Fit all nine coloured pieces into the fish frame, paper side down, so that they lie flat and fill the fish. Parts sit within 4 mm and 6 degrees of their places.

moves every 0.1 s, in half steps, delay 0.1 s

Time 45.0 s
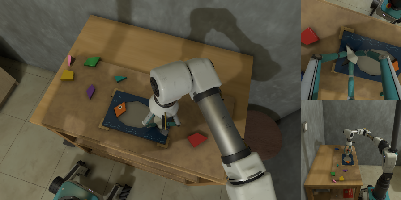C567 R515669302500600500414500551027t500481699i518510699m483511699e554609224

R499508498499500498500
R497510499
R497508499
R497508499
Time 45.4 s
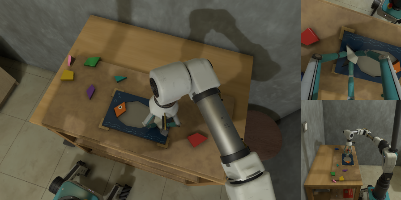C567 R515671302501600499414501552027t500481699i518510699m483511699e554609224

R497506499
R497506499
hold
R497502499
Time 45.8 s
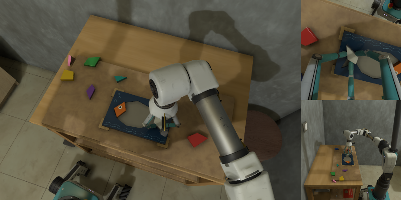C567 R515672302501600499414501551027t500481699i518510699m483511699e554610224

hold
R497498499
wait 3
Rt500502499i496498499m503499499
Rt500501500i499499500m501500500
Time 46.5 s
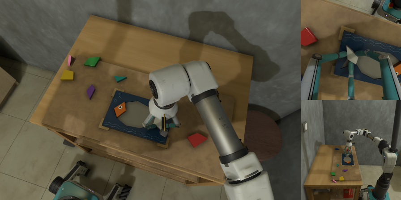C567 R515673302501600499414501551027t500481699i518510699m483511699e554610224

Rt500499500i501500500m499500500
Rt500498500i501501500m499501500
Rt500498500i501501500m498501500
Rt500497500i502501500m498502500
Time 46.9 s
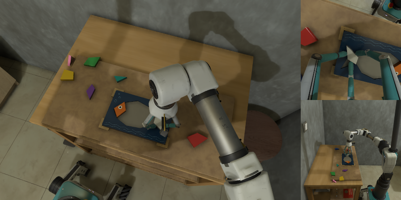C567 R515673302501600499414501551030t500480699i520511699m482511699e554610224

Rt500495500i503502500m497502500
Ri502501500
Rm498500500
Rt500499500m499500500
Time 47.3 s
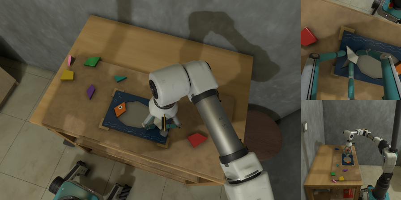C567 R515673302501600499414501551038t500475699i522513700m479513699e554610224

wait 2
R497494499
R496478502500498500500
R490462507500490500500
R473454527500468500500
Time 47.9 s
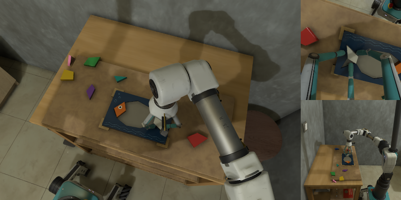C567 R515671302501600499414501551039t500474699i522513700m478513699e554610224

R451458552500442500500
R431468578500416500500
R420478592500400500500e468486612
R413484597500392500500e458486619
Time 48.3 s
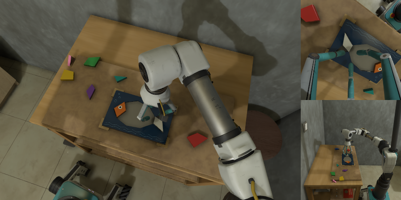C567 R507665311501600499402501519039t500474699i522513700m478513699e552607234

R412490599500390500500e454490614
R410492600501390502500e447496613
R412498599501390502500e440498609
R413500597503390501500
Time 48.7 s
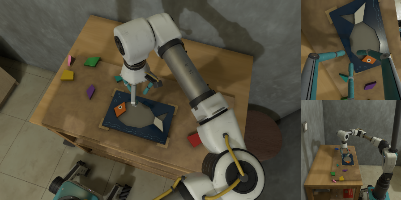C567 R493664328500600499410500457039t500474699i522513700m478513699e544605254

R416504593503394501500
R423506584503404501500
R433510573503418501500
R451518554503440501500
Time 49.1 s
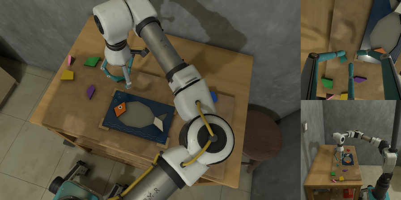C567 R480665344500600499450499414039t500474699i522513700m478513699e532605271

R469522533502460499500
R483520516502480499500
hold
hold
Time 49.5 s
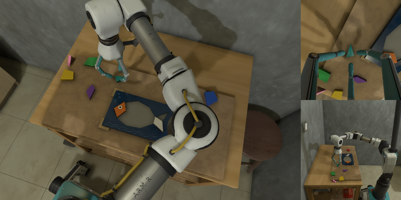C567 R475668350500600499471499404039t500474699i522513700m478513699e526607278

hold
hold
R497506499i499500500
R497514499t500505499i494497499m506497499
R497522499t500502500i498499500m502499500
